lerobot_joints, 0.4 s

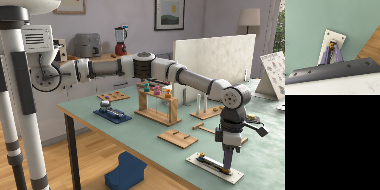R joints 28 95 102 64 80 82 -32, 567 -554 891, -1 1 -100, -86 -52 0, 15. Torso joints 662. Base. Camera -53 -832 1317, 65 70 -30, 73 -68 -1
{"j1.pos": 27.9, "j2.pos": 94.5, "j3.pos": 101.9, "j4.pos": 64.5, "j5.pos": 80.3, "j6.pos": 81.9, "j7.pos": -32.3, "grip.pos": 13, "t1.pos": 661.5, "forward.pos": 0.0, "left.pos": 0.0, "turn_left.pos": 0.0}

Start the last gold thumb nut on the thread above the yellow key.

{"j1.pos": 27.6, "j2.pos": 93.3, "j3.pos": 99.7, "j4.pos": 64.5, "j5.pos": 82.3, "j6.pos": 83.2, "j7.pos": 24.1, "grip.pos": 0, "t1.pos": 661.4, "forward.pos": 0.0, "left.pos": 0.0, "turn_left.pos": 0.0}
